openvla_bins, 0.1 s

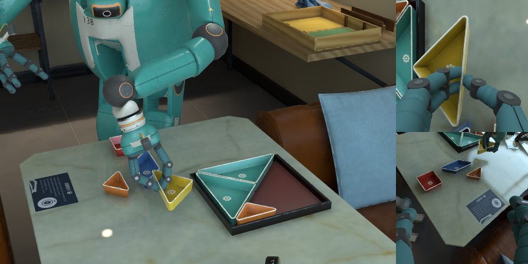R -445 -137 1444, 69 72 3, -25 27 -93, 126, tips 0 -75 146, 12 74 147, -12 74 147. L -91 121 1272, 36 90 25, -89 41 -18, 0, tips 0 8 144, 12 -6 146, -12 -6 145. Base. Camera 1441, -3 -90 -44

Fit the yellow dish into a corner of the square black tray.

128 128 128 128 128 128 255 128 128 128 128 128 128 128 128 128 141 124 128 128 135 132 1 128 128 128 128 128 128 128 128 128 128 128 128
